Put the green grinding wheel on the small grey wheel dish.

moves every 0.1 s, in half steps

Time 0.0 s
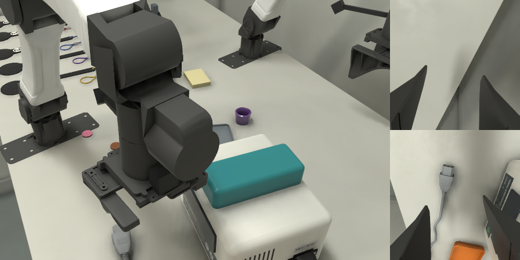C540 R478609339499600503578499562075 L593611432498600501578501563075

R500500500500500500496
R498500510500498500500
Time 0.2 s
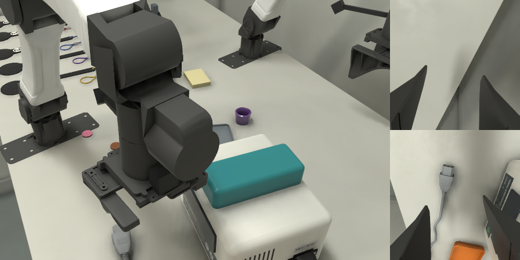C540 R478609339499600503578499562071 L593611432498600501578501563075

R496500522497494499487
R492500547497488499500
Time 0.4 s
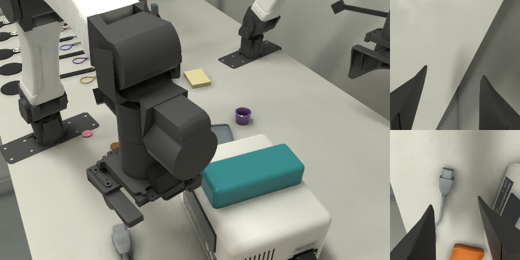C540 R478610342498600504577499563062 L593611432498600501578501563075

R490500570496482497488
R486502588495478498500
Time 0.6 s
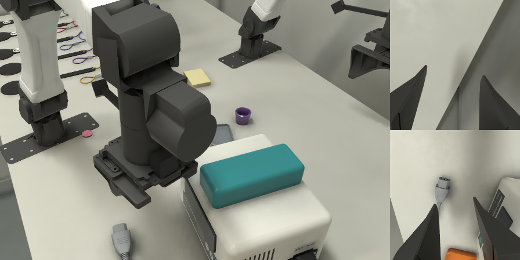C540 R477610349499600503573499568050 L593611432498600501578501563075

R481510595495478498489
R479518600495476498500
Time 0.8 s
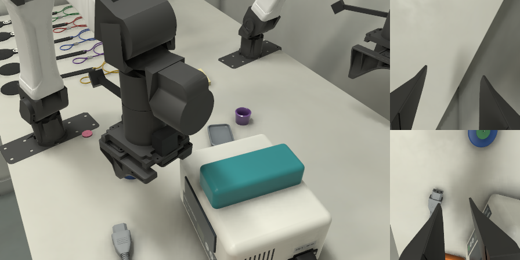C540 R475611358499600502568499573039 L593611432498600501578501563075

R480526602496476497496
R479532596496476497500
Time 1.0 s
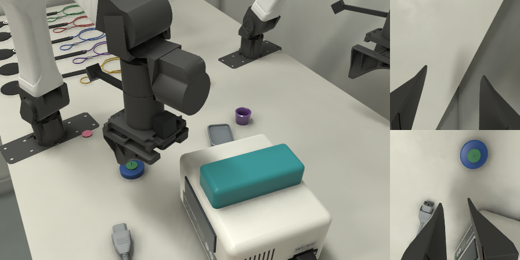C540 R474613365500600501563499577035 L593611432498600501578501563075

R480542584496478500500
R482544563496486500500
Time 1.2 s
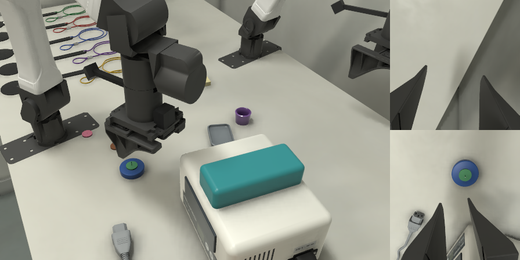C540 R472618375500600500556500583035 L593611432498600501578501563075

R488542538
R493530517497498499500
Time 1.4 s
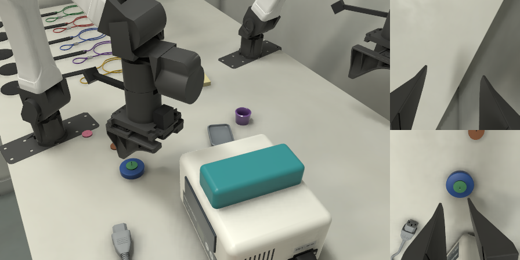C540 R471622378500600500555500584035 L593611432498600501578501563075

hold
R497504504
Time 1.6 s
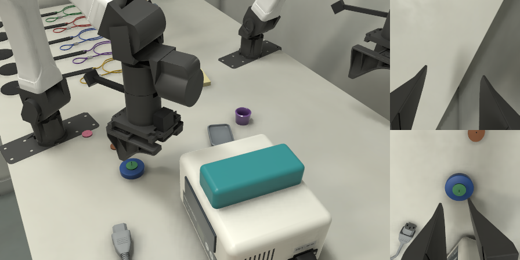C540 R471623378500600500554500584035 L593611432498600501578501563075

hold
hold
R500508504501500502500
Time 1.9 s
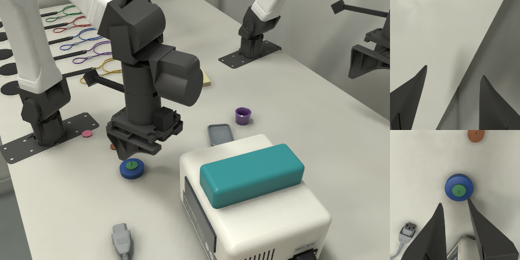C540 R471623378500600500554500584035 L593611432498600501578501563075

R502522508505500502500
R500536509510502502500
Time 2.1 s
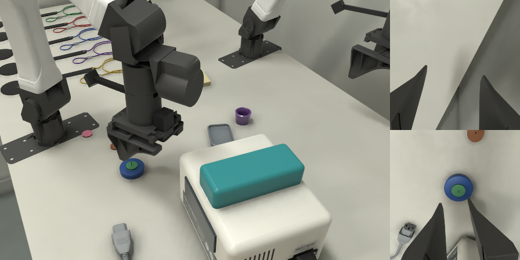C540 R471624379500600501554499584035 L593611432498600501578501563075

R496546506512502501500
R496544504512500501500
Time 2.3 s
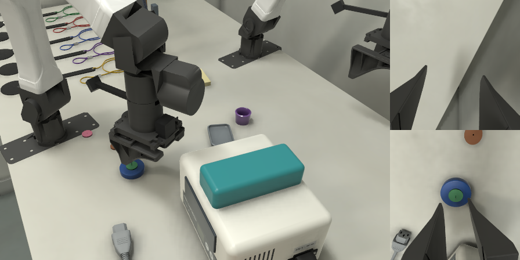C540 R471627379500600504555497584035 L593611432498600501578501563075

R496534502
R498526501
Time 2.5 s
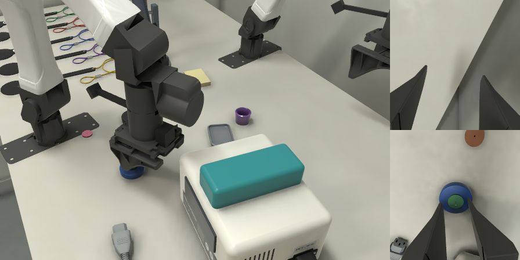C540 R471630379500600506555495584035 L593611432498600501578501563075

R496522502
R497518504
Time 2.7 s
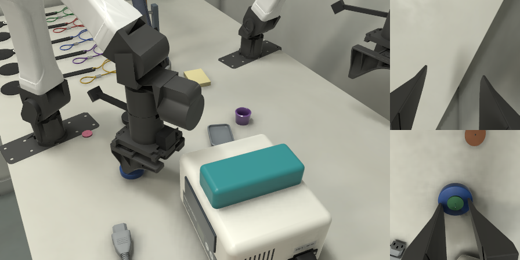C540 R471632379500600506555495584035 L593611431498600501578501563075

hold
hold
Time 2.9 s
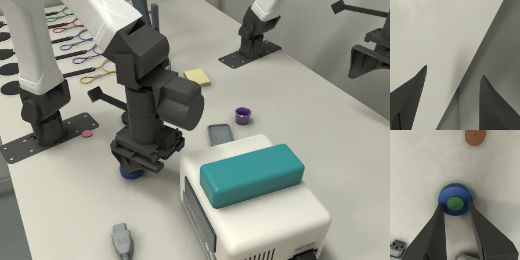C540 R471632379500600506555495584035 L593611432498600501578501563075

R495514503503500501497
hold
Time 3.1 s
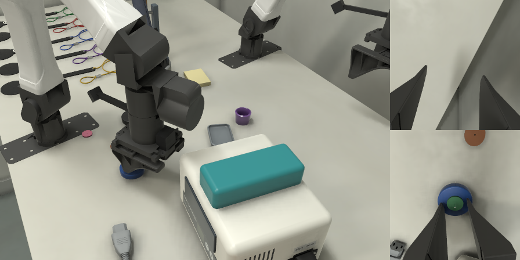C540 R471632379501600506555495584032 L593611432498600501578501563075

R496514504503500501497
hold
